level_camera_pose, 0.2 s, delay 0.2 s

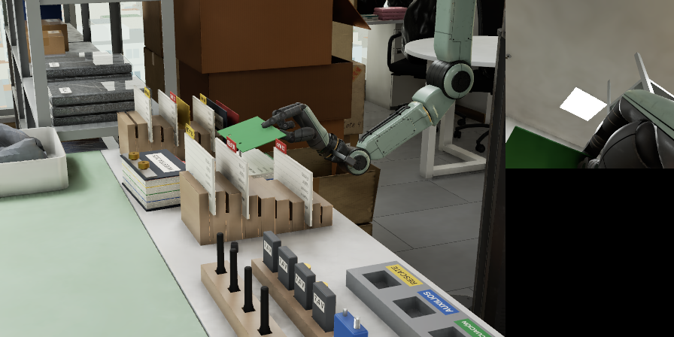R 35 453 1726, -94 5 -34, -13 -97 21, 0, tips 19 49 148, 22 62 150, 8 54 75, -13 51 68. Base. Camera 583, 0 31 95, 100 1 0
R509613682406505466487403521000t500500500i500500500m500500500r500500500 B500500500

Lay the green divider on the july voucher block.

R509616682406505466487403521000t508536481i508463478r500499500
